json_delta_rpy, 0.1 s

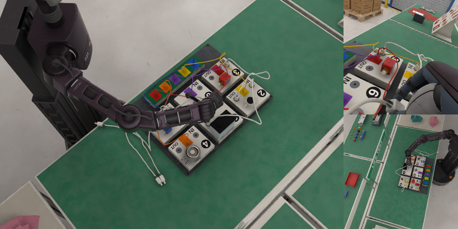R 607 -119 172, -27 26 -93, 69 72 0, 5, tips 10 26 105, 15 49 106, 5 38 53, -9 36 47, -18 35 42. Base. Camera 598 -822 1486, -9 43 -90, 99 9 -5

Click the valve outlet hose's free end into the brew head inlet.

{"arm": {"grip": 0.00}, "base": {"forward": 11.7, "left": -4.9, "turn_left": 2.2}}
